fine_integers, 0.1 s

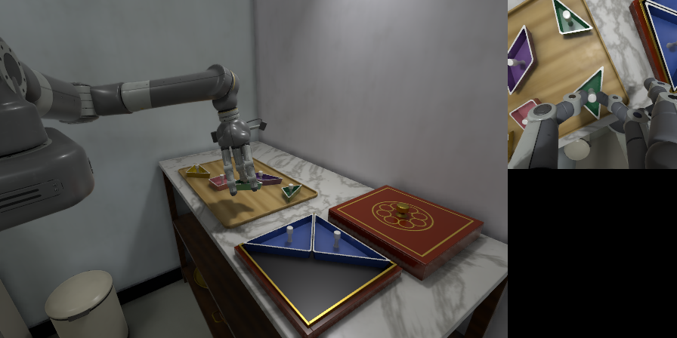R 577 41 922, 11 -14 -98, -71 -71 2, 10, tips 0 -18 175, 30 94 176, 0 15 178, -30 96 176. Camera 86 -511 1241, 64 67 -38, 70 -71 -5
57680,4096,92176,28098,-11610,2400,1021,0,-1833,17539,3034,9448,17625,0,1518,17780,-3034,9590,17615

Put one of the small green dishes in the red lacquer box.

55890,-356,92211,26961,-13805,2269,0,0,-1013,17205,3034,9444,17624,0,161,17231,-3034,9564,17632
